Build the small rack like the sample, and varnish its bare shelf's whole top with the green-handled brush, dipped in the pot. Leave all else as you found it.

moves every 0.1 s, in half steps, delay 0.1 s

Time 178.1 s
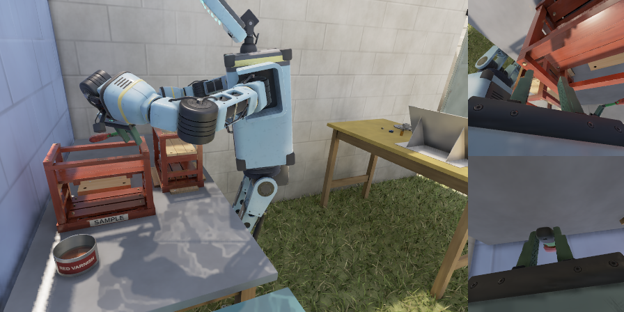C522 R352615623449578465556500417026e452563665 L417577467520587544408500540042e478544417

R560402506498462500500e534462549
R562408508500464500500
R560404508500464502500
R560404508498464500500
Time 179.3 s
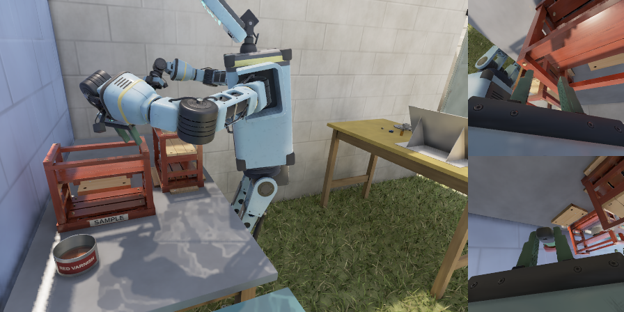C522 R380572628476578443592499460026e465547683 L417577467520587544408500540042e478544417

hold
B499502504
B498507511
B496512519
B495517526
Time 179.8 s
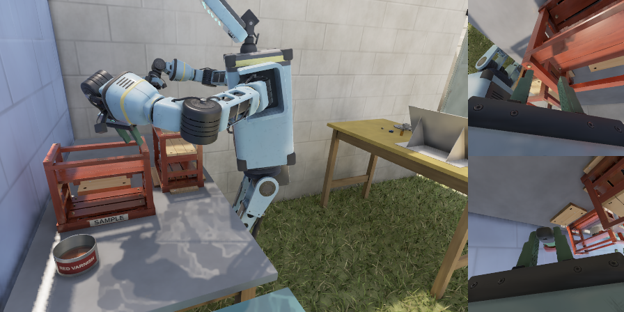C522 R379573624477578442593499462026e464547681 L419577464519588544408500538042e480544415

B493521533
R500498498 B492525540
B490528546
B489531550
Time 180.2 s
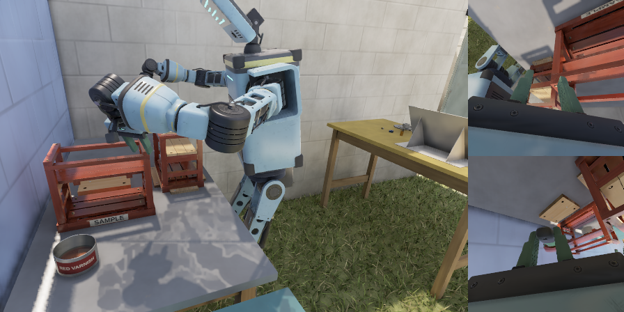C522 R376572599483578440596499472026e455547666 L433577444514588546404500528042e497544403

R502498498500500502500 B488534553
B488535556
B487536558
B487536559
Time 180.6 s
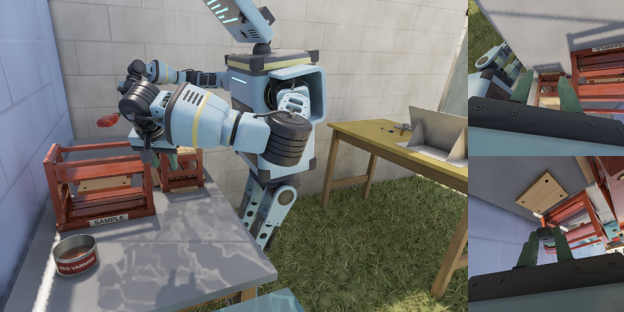C522 R376572560493578438599500489026e444547641 L459577417506587548401500512042e527544388

B487536558
B487535557
B488534555
B489531551
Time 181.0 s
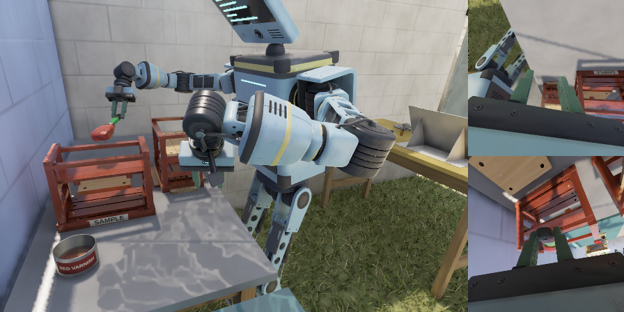C522 R384572520504578438600500506026e436547611 L490577393497587548400500494042e563544377

B490529547
B491525541
R499500502 B493521534
B494518528
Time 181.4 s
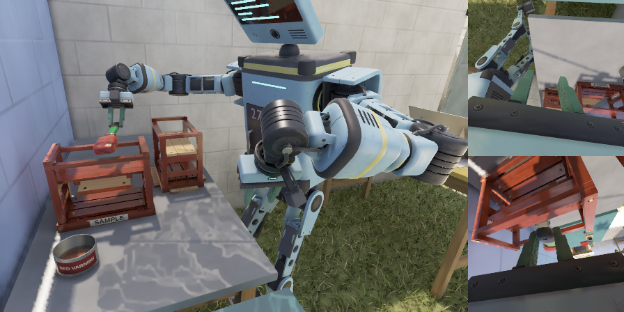C522 R395572490512578439598500520026e434547586 L517577379491587548402500481042e593544372

B496514521
B497508514
B499503506
hold
